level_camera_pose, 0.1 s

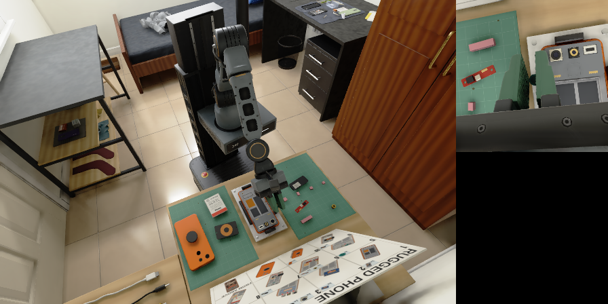R 98 688 335, 29 67 -68, -92 1 -39, 11. Base. Camera 749, -6 77 63, 100 8 0
R525672334529567432408501461011 B500500500

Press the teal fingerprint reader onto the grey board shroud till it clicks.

R516673329529566431407501462000
